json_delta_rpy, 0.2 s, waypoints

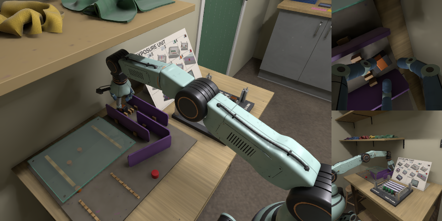R 739 -80 71, 27 -13 -95, 55 -79 26, 43, tips 0 -29 146, 26 15 147, -26 15 147. Base. Camera 116 413 690, 44 -61 -66, -80 -60 2

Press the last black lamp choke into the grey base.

{"arm": {"position": {"x": 0.1, "y": 0.1, "z": -2.9}, "rotation": {"roll": 0.0, "pitch": -0.3, "yaw": 0.3}, "thumb": {"thumb_x": 0.0, "thumb_y": -0.1, "thumb_z": 0.0}, "index": {"index_x": 0.1, "index_y": -0.7, "index_z": -0.1}, "middle": {"middle_x": -0.1, "middle_y": -0.6, "middle_z": -0.5}}, "base": {"forward": -0.1, "left": 0.0, "turn_left": 0.0}}
